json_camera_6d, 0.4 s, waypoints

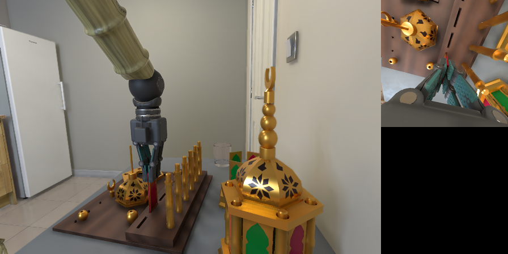R -104 123 536, 2 99 16, 97 2 -26, 4. Base. Camera 334, -3 -99 -16
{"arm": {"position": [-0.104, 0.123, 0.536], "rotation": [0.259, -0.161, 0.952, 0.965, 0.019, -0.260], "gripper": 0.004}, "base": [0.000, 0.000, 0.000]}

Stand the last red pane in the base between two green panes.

{"arm": {"position": [-0.093, -0.029, 0.519], "rotation": [0.247, -0.162, 0.955, 0.969, 0.012, -0.248], "gripper": 0.000}, "base": [0.000, 0.000, 0.000]}
